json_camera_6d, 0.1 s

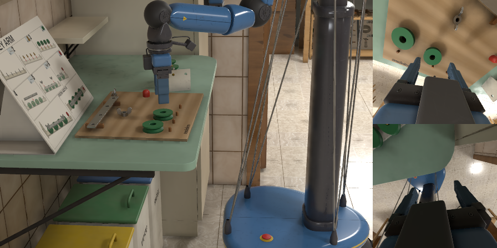R 113 -359 2193, 3 93 36, 13 -36 92, 94. L -68 -82 1647, 3 93 37, -16 -36 92, 71. Base. Camera 597, -2 -93 -36
{"right": {"position": [0.113, -0.359, 2.193], "rotation": [-0.991, -0.022, 0.130, 0.129, -0.363, 0.923], "gripper": 0.094}, "left": {"position": [-0.068, -0.082, 1.647], "rotation": [-0.986, 0.085, -0.141, -0.162, -0.362, 0.918], "gripper": 0.071}, "base": [0.000, 0.000, 0.000]}

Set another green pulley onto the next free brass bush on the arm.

{"right": {"position": [0.113, -0.360, 2.194], "rotation": [-0.991, -0.022, 0.130, 0.129, -0.363, 0.923], "gripper": 0.094}, "left": {"position": [-0.068, -0.062, 1.648], "rotation": [-0.987, 0.083, -0.140, -0.161, -0.356, 0.921], "gripper": 0.071}, "base": [0.000, 0.000, 0.000]}
